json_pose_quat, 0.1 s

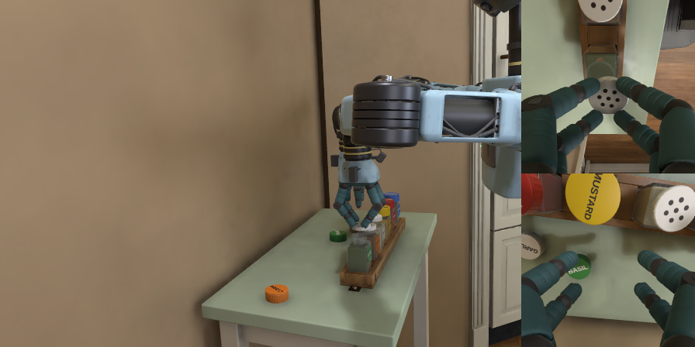R 430 -131 135, -1 1 -100, -3 100 1, 55, tips 18 -36 131, 19 35 131, -19 35 131, -19 -36 131. L 378 103 147, 0 1 -100, -99 11 1, 13, tips 20 15 129, 19 -15 129, -19 -13 129, -19 14 129. Base. Camera 242 1046 420, 35 -92 -17, -94 -34 -7
{"right": {"position": [0.430, -0.131, 0.135], "rotation": [0.004, 0.017, -1.000, -0.004], "gripper": 0.055, "thumb": [0.018, -0.036, 0.131], "index": [0.019, 0.035, 0.131], "middle": [-0.019, 0.035, 0.131], "ring": [-0.019, -0.036, 0.131]}, "left": {"position": [0.378, 0.103, 0.147], "rotation": [0.001, -0.669, 0.743, 0.005], "gripper": 0.013, "thumb": [0.020, 0.015, 0.129], "index": [0.019, -0.015, 0.129], "middle": [-0.019, -0.013, 0.129], "ring": [-0.019, 0.014, 0.129]}, "base": [0.000, 0.000, 0.000]}

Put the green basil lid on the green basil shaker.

{"right": {"position": [0.464, -0.167, 0.087], "rotation": [0.001, 0.294, -0.956, -0.003], "index": [0.019, 0.036, 0.131], "middle": [-0.019, 0.036, 0.131], "ring": [-0.019, -0.037, 0.131]}, "left": {"position": [0.385, 0.087, 0.139], "rotation": [0.001, -0.669, 0.743, 0.001], "gripper": 0.000, "thumb": [0.019, 0.004, 0.125], "index": [0.019, 0.003, 0.121], "middle": [-0.019, 0.005, 0.121], "ring": [-0.019, -0.004, 0.121]}}
